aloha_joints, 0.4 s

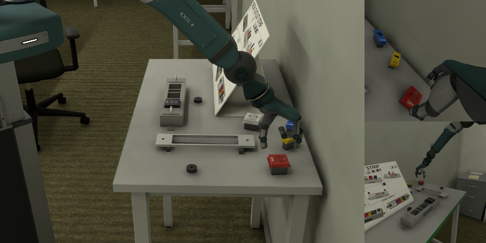R joints -50 81 55 7 -5, 514 568 930, 4 -3 -100, 59 81 0, 44, tips 15 6 124, 15 87 125, 6 44 74. Torso joints 865. Base. Camera 1156 -210 1536, -71 52 -48, 60 80 -2
[-0.879, 1.405, 0.966, 0.127, -0.082, 0.46, 0.015, 0.006, 0.124, 0.015, 0.087, 0.125, 0.006, 0.044, 0.074, 0.865, 0.000, 0.000, 0.000]

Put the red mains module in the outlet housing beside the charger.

[-0.877, 1.412, 0.962, 0.123, -0.082, 0.46, 0.015, 0.006, 0.124, 0.015, 0.088, 0.125, 0.006, 0.044, 0.074, 0.865, 0.000, 0.000, 0.000]
